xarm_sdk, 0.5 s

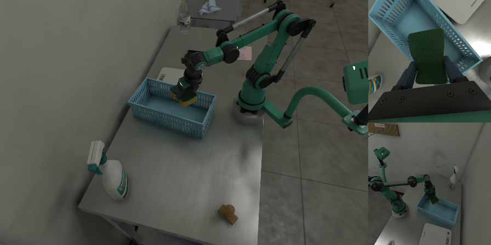R 258 -91 184, 10 -31 -95, -99 -7 -8, 50. Camera 534 414 763, -28 -54 -80, -86 51 -5
arm.set_servo_cartesian([258.5, -90.7, 184.5, -175.0, -18.4, -87.6])
arm.set_gripper_position(559)

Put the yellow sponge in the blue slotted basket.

arm.set_servo_cartesian([285.3, -168.1, 108.1, -174.5, -23.8, -75.9])
arm.set_gripper_position(546)
